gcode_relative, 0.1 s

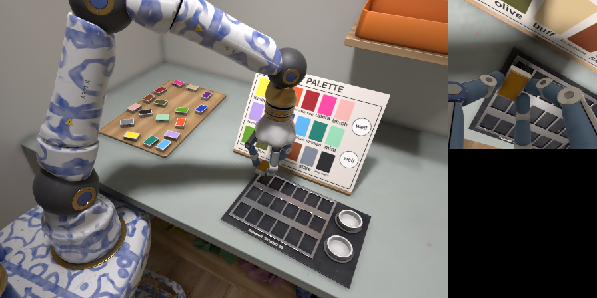R 333 -331 52, 0 0 -100, -17 -99 0, 21, tips 0 -32 147, 11 6 147, -10 6 147. Base. Camera -199 -407 540, 72 26 -64, 37 -93 4

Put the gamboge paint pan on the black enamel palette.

G91 G1 X-1.4 Y-9.7 Z-3.1 A0.0 B0.1 C-0.2 S6.9
